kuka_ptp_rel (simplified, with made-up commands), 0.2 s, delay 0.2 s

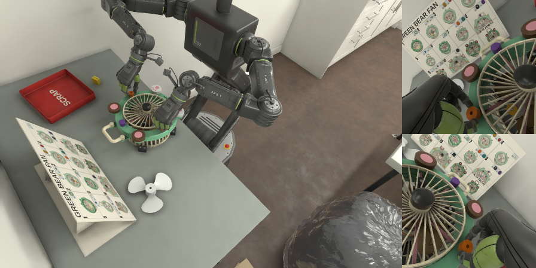R joints 100 35 -98 117 60 -78 83, 476 -81 135, -1 -1 -100, 100 6 -1, 8, tips 17 31 125, 15 65 125, 7 44 72, -9 40 63, -21 39 57. L joints 84 46 -80 115 56 -81 65, 503 145 138, 0 -1 -100, -100 7 0, 9, tips 13 -30 124, 15 -63 126, 6 -44 71, -10 -40 64, -21 -39 57. Torso joints 360. Base. Camera 955 625 962, -51 -34 -79, -67 74 12

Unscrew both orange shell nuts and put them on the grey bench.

R: PTP_REL {A1 -0.09, A2 0.00, A3 0.20, A4 0.16, A5 -0.14, A6 -0.48, A7 0.70}
R: GRIP(8.0)
R: SET_thumb({thumb_x 0.9, thumb_y -8.2, thumb_z 1.9})
R: SET_index({index_x -1.0, index_y 7.1, index_z 1.1})
R: SET_middle({middle_x 0.1, middle_y 0.2, middle_z 1.2})
R: SET_ring({ring_x 0.1, ring_y -0.1, ring_z 1.3})
R: SET_little({little_x -0.4, little_y 0.0, little_z 1.2})
L: PTP_REL {A1 -0.02, A2 0.09, A3 0.04, A4 0.16, A5 -0.18, A6 0.12, A7 -0.53}
L: GRIP(8.8)
L: SET_thumb({thumb_x -2.1, thumb_y 7.1, thumb_z 2.0})
L: SET_index({index_x -1.4, index_y -8.1, index_z 2.1})
L: SET_middle({middle_x 0.0, middle_y -0.1, middle_z 2.3})
L: SET_ring({ring_x 0.0, ring_y 0.1, ring_z 2.5})
L: SET_little({little_x -0.5, little_y 0.0, little_z 1.5})
